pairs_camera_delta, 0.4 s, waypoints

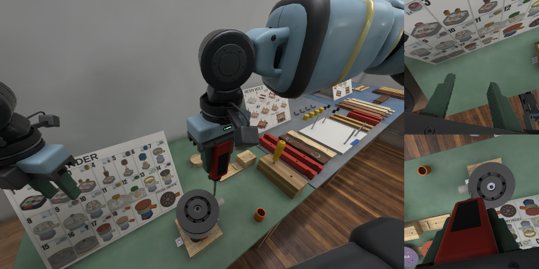R 33 61 324, 1 80 60, -86 32 -40, 42. L -306 127 312, 0 81 59, 100 3 -4, 44. Base. Head -16 36. Camera 566, 0 -80 -59

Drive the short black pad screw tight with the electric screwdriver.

R: position x=-47 y=+23 z=-8 rotation rx=-0.1 ry=-0.3 rz=+0.4 grip=-14 | L: position x=+0 y=+0 z=+0 | base forward=+0 left=+0 turn_left=+0.0
